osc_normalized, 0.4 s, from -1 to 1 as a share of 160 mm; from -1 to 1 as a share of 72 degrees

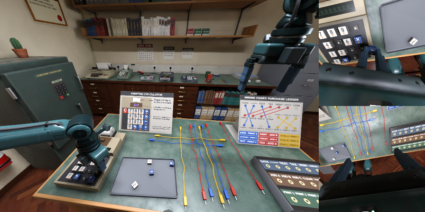R 463 -295 1197, 0 0 -100, 0 -100 0, 110. L 350 261 890, 1 0 -100, -43 -90 0, 19. Base. Camera 119 6 1318, 86 6 -51, 7 -100 0

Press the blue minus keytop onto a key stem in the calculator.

[0.000, 0.000, 0.000, 0.000, 0.000, 0.000, -1.00, -0.015, 0.175, -0.043, -0.004, -0.001, 0.275, 0.76, 0.000, 0.000, 0.000]
